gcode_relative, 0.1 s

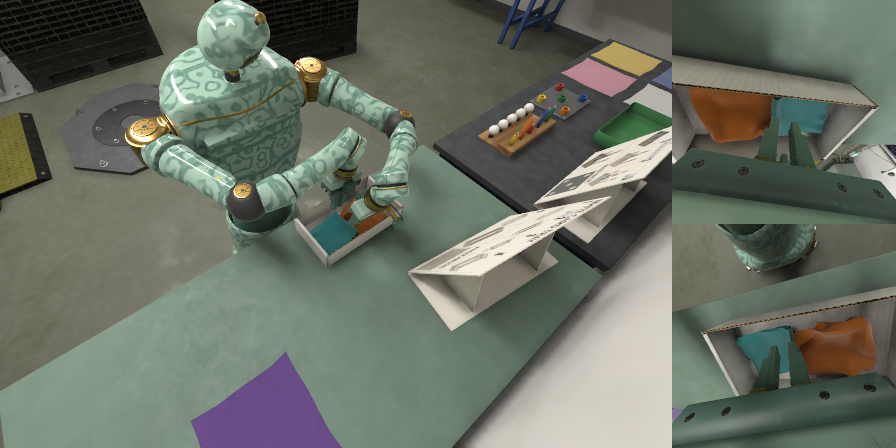R 415 109 85, 0 -19 -98, 1 98 -19, 13. L 499 114 83, -33 -20 -92, 0 -98 21, 15. Base. Camera 872 -249 818, -45 35 -82, 61 79 0

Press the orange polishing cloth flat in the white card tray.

T1 G91 G1 X-0.8 Y-3.6 Z2.1 A1.5 B-0.4 C0.0 S9.4
T2 G91 G1 X-0.1 Y-3.5 Z2.5 A1.1 B0.0 C0.1 S10.2
